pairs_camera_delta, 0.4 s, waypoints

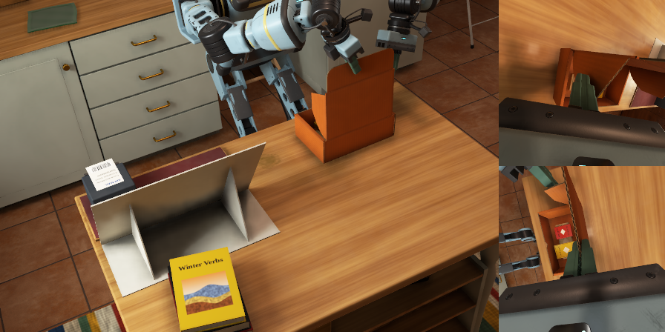R 277 -258 1652, 45 55 70, 45 54 -71, 2. L 400 -259 1796, -15 96 22, -84 -1 -54, 0. Base. Camera 1163, -9 -76 -64

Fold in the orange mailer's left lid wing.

R: position x=+2 y=+9 z=+5 rotation rx=+0.3 ry=-0.1 rz=+0.0 grip=-2 | L: position x=-35 y=+26 z=-25 rotation rx=-10.2 ry=-0.3 rz=-6.5 | base forward=+0 left=+0 turn_left=+0.0
